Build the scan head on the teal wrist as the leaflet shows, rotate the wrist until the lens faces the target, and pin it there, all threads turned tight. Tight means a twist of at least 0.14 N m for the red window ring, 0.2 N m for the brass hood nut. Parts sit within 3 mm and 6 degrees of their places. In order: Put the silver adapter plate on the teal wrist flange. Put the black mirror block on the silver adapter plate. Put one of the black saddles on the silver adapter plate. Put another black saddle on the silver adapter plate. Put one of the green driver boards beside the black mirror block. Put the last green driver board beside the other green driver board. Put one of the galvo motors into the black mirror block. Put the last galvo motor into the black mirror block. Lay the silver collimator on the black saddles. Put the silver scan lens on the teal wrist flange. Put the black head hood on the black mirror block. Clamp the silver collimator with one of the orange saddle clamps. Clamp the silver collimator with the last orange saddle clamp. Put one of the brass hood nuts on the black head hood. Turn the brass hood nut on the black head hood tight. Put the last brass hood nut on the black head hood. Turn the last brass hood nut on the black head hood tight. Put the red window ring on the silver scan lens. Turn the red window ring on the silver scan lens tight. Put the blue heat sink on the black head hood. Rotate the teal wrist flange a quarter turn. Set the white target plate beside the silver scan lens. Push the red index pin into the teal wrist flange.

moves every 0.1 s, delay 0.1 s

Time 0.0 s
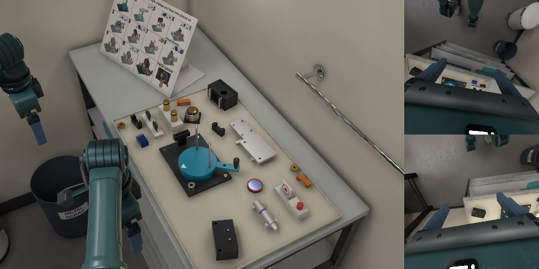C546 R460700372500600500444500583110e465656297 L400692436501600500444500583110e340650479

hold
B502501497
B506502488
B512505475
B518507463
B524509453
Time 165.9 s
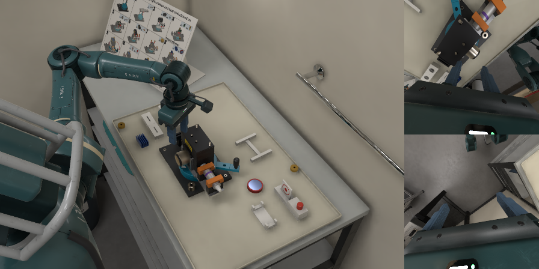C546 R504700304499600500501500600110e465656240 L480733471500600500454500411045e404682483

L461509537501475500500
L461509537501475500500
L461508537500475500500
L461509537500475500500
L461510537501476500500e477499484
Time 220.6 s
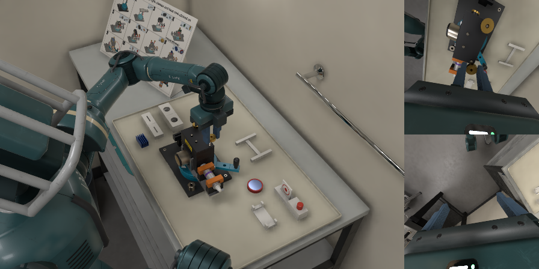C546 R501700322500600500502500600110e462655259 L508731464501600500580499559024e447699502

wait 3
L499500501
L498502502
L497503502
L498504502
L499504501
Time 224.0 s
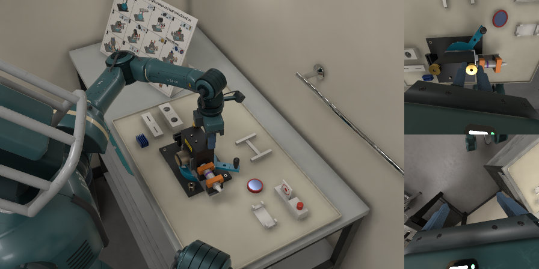C546 R501700322500600500502500600110e462655259 L507736464501600500501500400024e444700503

L499501501500554500500
L499501501500554500500
L499501501501555501500
L499501501501555501500
L499501501500554500500
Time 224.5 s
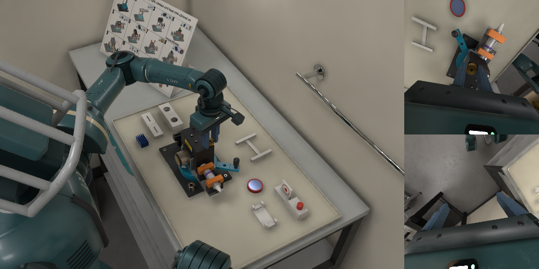C546 R501700322500600500502500600110e462655259 L507736464501600500415501448024e445700503

L499501501500554500500e498496501
L499501501500554501500
L499501501500555501500
L500501502501555500500
L500501501501554500500
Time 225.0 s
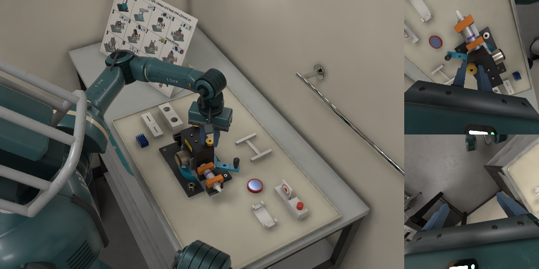C546 R501700322500600500502500600110e462655259 L507736464501600500412501547024e444699503

L500501501500554500500
L500501501500554501500
L500501501500554501500
L500501501500555500500
L500501501500555500500
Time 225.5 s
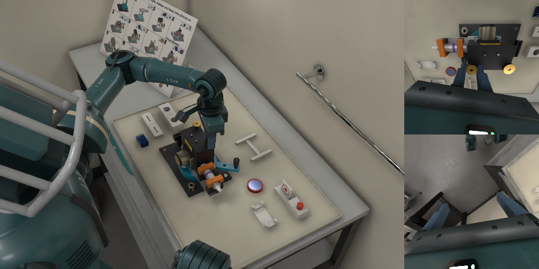C546 R501700322500600500502500600110e462655259 L507736464501600500494500600024e444699503

L500501501500551500500
L500501501500531500500
L500501501500511500500
hold
hold
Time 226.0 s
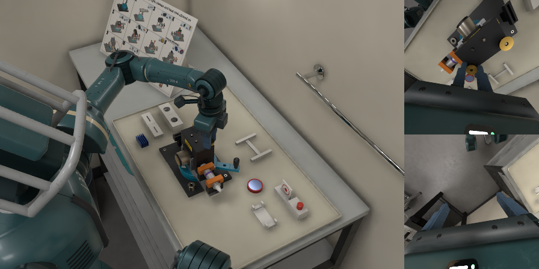C546 R501700322500600500502500600110e462655259 L507736464501600500542500591024e444699503

L500500500500500500500
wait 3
L500501501500476500510
L500501501500452500500
L500501501501444500500
L500500500500445500500
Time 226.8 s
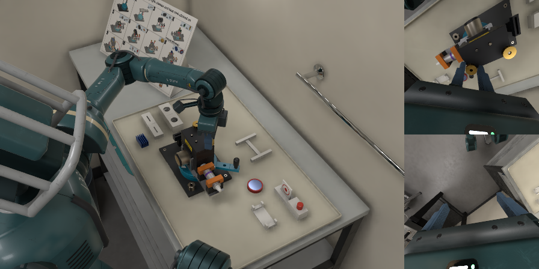C546 R501700322500600500502500600110e462655259 L506736465501600500498500600034e444700503

L500500499500445500500
L500500500500444500500
L500501500500444500500
L500500500500445499500
L500500500500445499500
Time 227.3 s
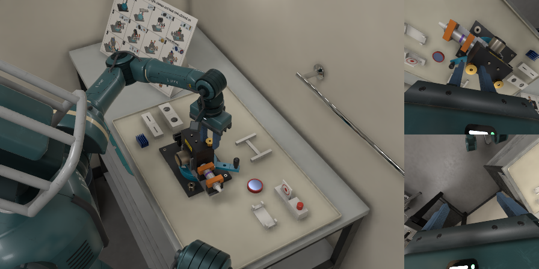C546 R501700322500600500502500600110e462655259 L507736465500600500412500548034e444700503

L500500500500444500500
L500500500500444500500
L500500500500445500500
L500500500500445500500
L500500500500444500500
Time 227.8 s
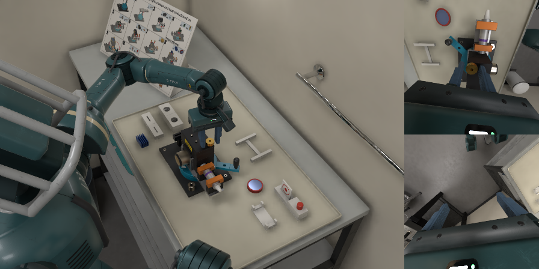C546 R501700322500600500502500600110e462655259 L507736465501600500410501457034e444700503

L500500500500444500500
L500500500500445500500
L500500500500445500500
L500500500501444500500e501497500
L500500500501444500500
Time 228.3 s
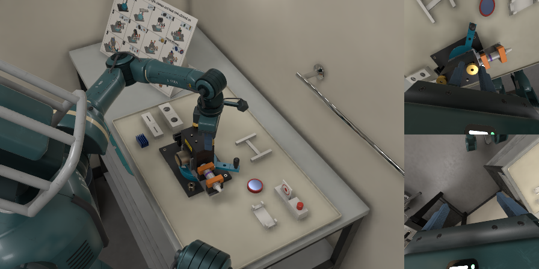C546 R501700322500600500502500600110e462655259 L507736465500600500503500400034e445700503

L500500500500445499500
L500500500500445499500
L500500500500444500500
L500500499500444500500
L500500500500445500500
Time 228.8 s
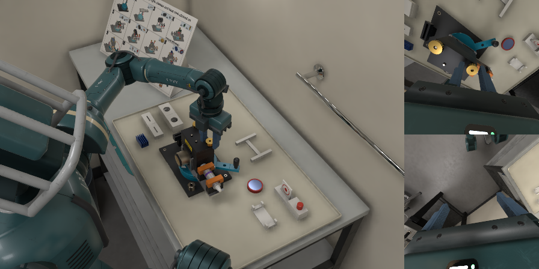C546 R501700322500600500502500600110e462655259 L507736465501600500589500454034e444700503

L500500500500445500500
L500500500500444500500
L500500500500444500500
L500500500500452500466
L500500500500491500500
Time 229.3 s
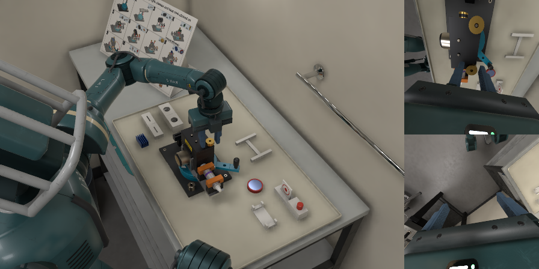C546 R501700322500600500502500600110e462655259 L507736465501600500585499553033e444700503

L500500500500533500500
L500500500500553500500
L500500500500556500500
L500500500500556500500
L500500500500555500500
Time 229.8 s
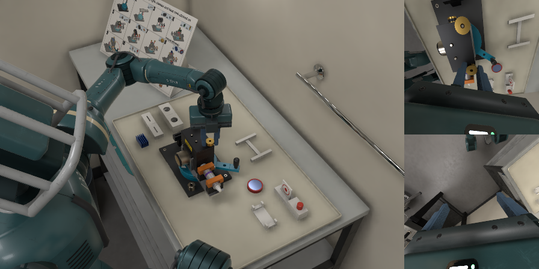C546 R501700322500600500502500600110e462655259 L507736464501600500599499488024e444700503

L499500500500555500500
L499500500500556500500
L499500500500556501500
L499500500500556501500
L499500500500556500500
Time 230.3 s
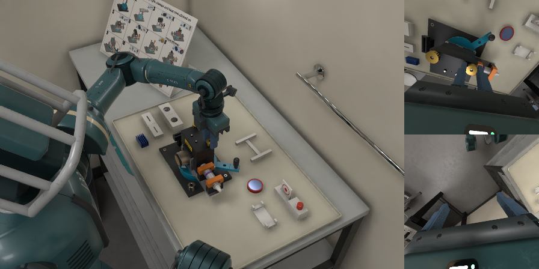C546 R501700322500600500502500600110e462655259 L507736464501600500548500412024e445701503

L499500501500555500500e498496501
L499500501500555500500
L499500501501556500500
L499500501501556500500
L499500501500555501500
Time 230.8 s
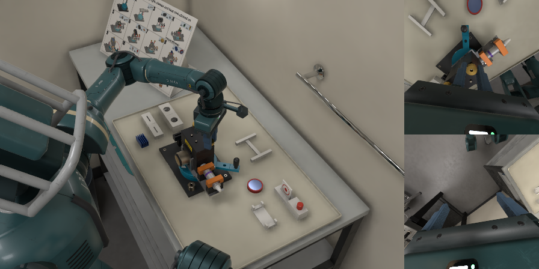C546 R501700322500600500502500600110e462655259 L507736464501600500448501415024e444700503

L499500502500555501500
L499500502500556500500
L499500502500556500500
L499500502501555500500
L500500502501555500500
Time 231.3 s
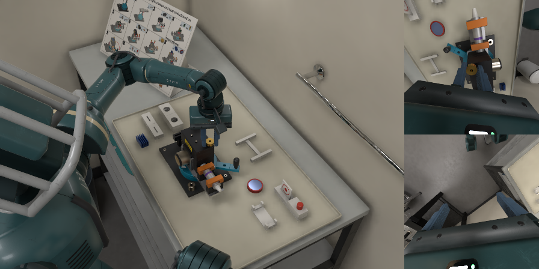C546 R501700322500600500502500600110e462655259 L507736464501600500401501514023e444700503

L500500502500555500500
L500500502500555500500
L500500502501556500500
L500500502501556500500
L500500501501555500500
